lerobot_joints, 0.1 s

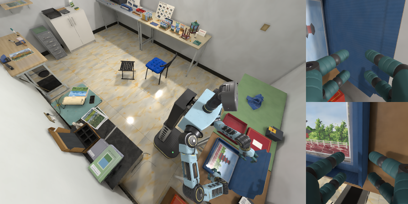R joints 68 49 -103 90 -85 47 -56, 455 -164 81, -1 38 -92, 2 -92 -38, 34, tips 18 -25 131, 19 25 131, -19 25 131, -19 -25 131. L joints 21 -8 -36 117 -22 -100 -151, 518 38 329, 72 3 -69, 69 2 72, 23, tips 19 19 131, 19 -20 131, -19 -19 131, -19 19 131. Torso joints 828. Base. Camera -18 -513 1224, -31 41 -86, 75 66 4
{"right_j1.pos": 68.4, "right_j2.pos": 48.7, "right_j3.pos": -102.7, "right_j4.pos": 90.4, "right_j5.pos": -85.1, "right_j6.pos": 47.2, "right_j7.pos": -56.3, "right_grip.pos": 31, "right_thumb_x.pos": 18.4, "right_thumb_y.pos": -25.5, "right_thumb_z.pos": 131.1, "right_index_x.pos": 18.6, "right_index_y.pos": 25.2, "right_index_z.pos": 131.0, "right_middle_x.pos": -18.6, "right_middle_y.pos": 25.4, "right_middle_z.pos": 130.9, "right_ring_x.pos": -18.6, "right_ring_y.pos": -25.2, "right_ring_z.pos": 131.2, "left_j1.pos": 21.4, "left_j2.pos": -7.7, "left_j3.pos": -36.0, "left_j4.pos": 116.9, "left_j5.pos": -22.1, "left_j6.pos": -100.2, "left_j7.pos": -151.3, "left_grip.pos": 20, "left_thumb_x.pos": 18.8, "left_thumb_y.pos": 19.2, "left_thumb_z.pos": 130.9, "left_index_x.pos": 18.6, "left_index_y.pos": -19.6, "left_index_z.pos": 131.0, "left_middle_x.pos": -18.6, "left_middle_y.pos": -19.2, "left_middle_z.pos": 131.0, "left_ring_x.pos": -18.6, "left_ring_y.pos": 19.3, "left_ring_z.pos": 131.0, "t1.pos": 828.4, "forward.pos": 0.0, "left.pos": 0.0, "turn_left.pos": 0.0}

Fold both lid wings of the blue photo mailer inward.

{"right_j1.pos": 68.4, "right_j2.pos": 48.0, "right_j3.pos": -103.1, "right_j4.pos": 90.6, "right_j5.pos": -86.2, "right_j6.pos": 46.9, "right_j7.pos": -54.8, "right_grip.pos": 31, "right_thumb_x.pos": 18.4, "right_thumb_y.pos": -25.5, "right_thumb_z.pos": 131.1, "right_index_x.pos": 18.6, "right_index_y.pos": 25.3, "right_index_z.pos": 131.0, "right_middle_x.pos": -18.6, "right_middle_y.pos": 26.0, "right_middle_z.pos": 130.8, "right_ring_x.pos": -18.6, "right_ring_y.pos": -25.3, "right_ring_z.pos": 131.1, "left_j1.pos": 30.7, "left_j2.pos": -8.1, "left_j3.pos": -32.0, "left_j4.pos": 111.8, "left_j5.pos": -15.8, "left_j6.pos": -102.6, "left_j7.pos": -153.0, "left_grip.pos": 20, "left_thumb_x.pos": 18.8, "left_thumb_y.pos": 19.2, "left_thumb_z.pos": 130.9, "left_index_x.pos": 18.6, "left_index_y.pos": -19.7, "left_index_z.pos": 130.6, "left_middle_x.pos": -18.6, "left_middle_y.pos": -19.9, "left_middle_z.pos": 130.8, "left_ring_x.pos": -18.6, "left_ring_y.pos": 19.7, "left_ring_z.pos": 130.8, "t1.pos": 828.3, "forward.pos": 0.1, "left.pos": 0.0, "turn_left.pos": 0.0}
